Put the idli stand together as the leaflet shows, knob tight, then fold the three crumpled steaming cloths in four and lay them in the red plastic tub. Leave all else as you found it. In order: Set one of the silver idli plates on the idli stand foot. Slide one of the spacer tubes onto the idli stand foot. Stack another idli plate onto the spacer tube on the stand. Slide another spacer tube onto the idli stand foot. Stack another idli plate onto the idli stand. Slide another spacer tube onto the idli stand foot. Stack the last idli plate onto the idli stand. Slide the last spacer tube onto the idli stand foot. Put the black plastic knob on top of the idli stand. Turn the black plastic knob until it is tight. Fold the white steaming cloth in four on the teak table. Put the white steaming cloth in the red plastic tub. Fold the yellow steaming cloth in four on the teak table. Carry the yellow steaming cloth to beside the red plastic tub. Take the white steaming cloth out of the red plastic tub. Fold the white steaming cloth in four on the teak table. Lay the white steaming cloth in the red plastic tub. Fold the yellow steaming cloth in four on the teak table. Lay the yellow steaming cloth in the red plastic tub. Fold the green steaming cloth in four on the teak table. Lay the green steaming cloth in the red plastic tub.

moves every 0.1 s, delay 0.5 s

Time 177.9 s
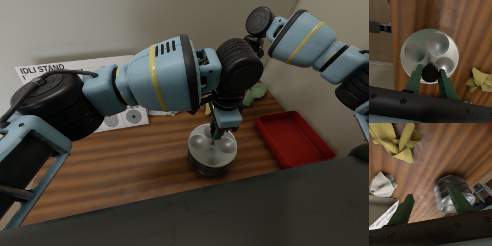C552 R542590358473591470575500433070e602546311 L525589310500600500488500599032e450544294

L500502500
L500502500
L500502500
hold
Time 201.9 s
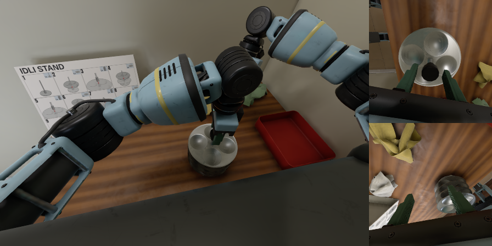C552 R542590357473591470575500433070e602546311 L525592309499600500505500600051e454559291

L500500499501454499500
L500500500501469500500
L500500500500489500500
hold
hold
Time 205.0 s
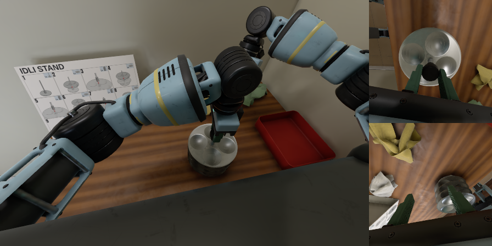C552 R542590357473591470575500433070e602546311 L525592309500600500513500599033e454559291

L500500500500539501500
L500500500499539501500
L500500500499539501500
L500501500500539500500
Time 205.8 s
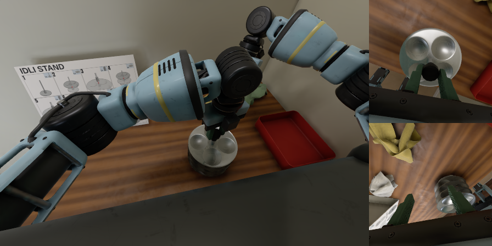C552 R542590357473591470575500433070e602546311 L525592309500600500597500524033e452554292

L499500500500539501500
L499500500500539501500
L499500500500531501500
L500500500500516501500
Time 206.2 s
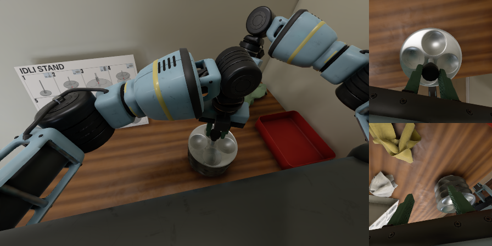C552 R542590357473591470575500433070e602546311 L525592309500600500594500466033e452552293

hold
hold
L500500500500500500518
hold
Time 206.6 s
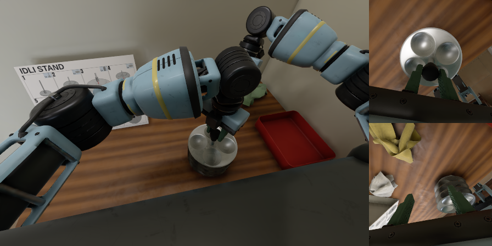C552 R542590357473591470575500433070e602546311 L525592309500600500562500421033e451551293

hold
hold
hold
L500500500500491500500
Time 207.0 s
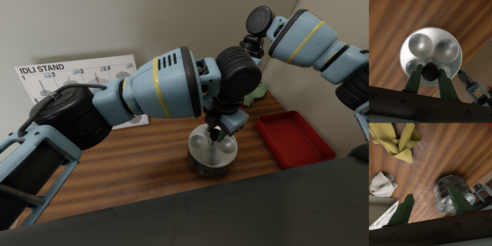C552 R542590357473591470575500433070e602546311 L525592309500600500559500419036e451550293

L500500500500471500500
L500500500500456500500
L500500500500452500500
L500500500501452499500
L500500500501451500500
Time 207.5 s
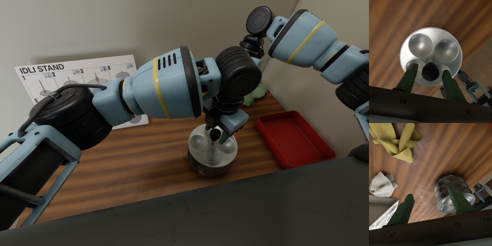C552 R542590357473591470575500433070e602546311 L525592309500600500560500420051e451551293

L500500500500451500500
L501500500500451499500
L500501500500452500500
L499500500500452500500
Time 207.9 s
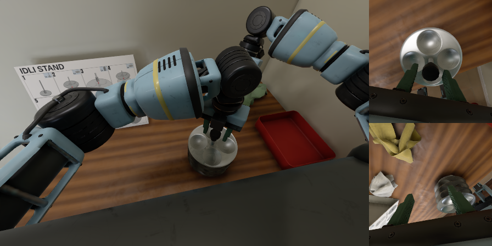C552 R542590357473591470575500433070e602546311 L525592309500600500596500473051e452554293

L499500500501451500500
L500500500500451500500
L501500500500451500500
L500500500500451500500
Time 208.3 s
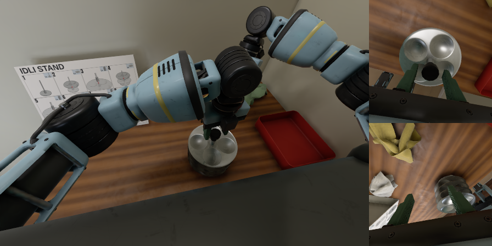C552 R542590357473591470575500433070e602546311 L525592309500600500589500546051e453557292

L500500500501452500500
L500501500501452500500
L500500500500452499500
L500500500500464499500
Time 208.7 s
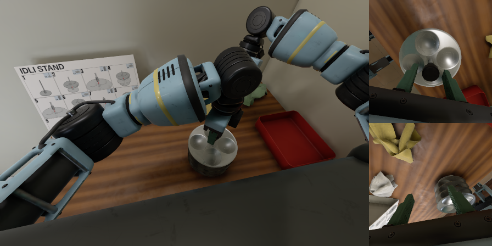C552 R542590357473591470575500433070e602546311 L525592309500600500534500594051e455561290

L500500500500484500500
hold
L500500500
L500500499500500500500
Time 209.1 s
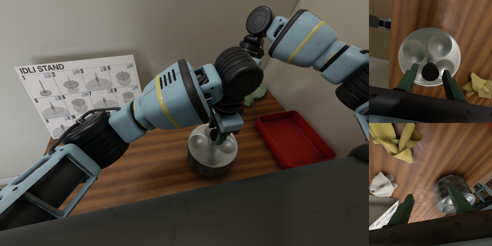C552 R542590357473591470575500433070e602546311 L525592309499600500461499592051e457566289

hold
L500500500
hold
L500500500500500500493
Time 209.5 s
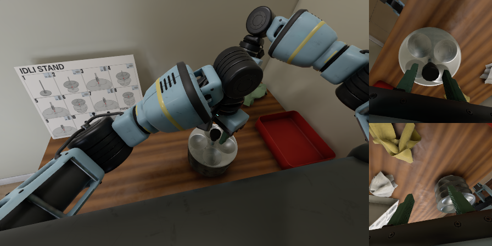C552 R542590357473591470575500433070e602546311 L525592310500600500441500581051e458567288

hold
L500500500500500500493
L500500500500500500493
L500500500500500500493
L500500500500500500493
